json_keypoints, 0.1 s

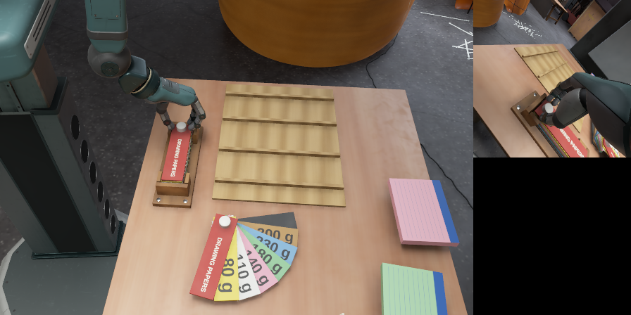R -16 406 887, 0 0 -100, -14 99 0, 28, tips 15 25 124, 21 68 125, 4 68 126. Base. Camera 680 491 1583, -65 4 -76, 5 100 1
{"arm": {"points": [-15.6, 406.3, 1007.1, -12.5, 382.3, 887.2, -19.4, 429.8, 887.1], "thumb": [15.1, 25.0, 124.5], "index": [21.4, 67.8, 125.4], "middle": [4.2, 68.2, 125.8]}, "base": [0.0, 0.0, 0.000]}

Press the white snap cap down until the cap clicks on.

{"arm": {"points": [-14.9, 410.8, 1020.9, -12.1, 387.1, 901.0, -18.9, 433.9, 900.9], "thumb": [15.2, 25.0, 124.5], "index": [21.4, 67.5, 125.5], "middle": [4.2, 67.8, 125.8]}, "base": [-0.1, 0.0, -0.001]}
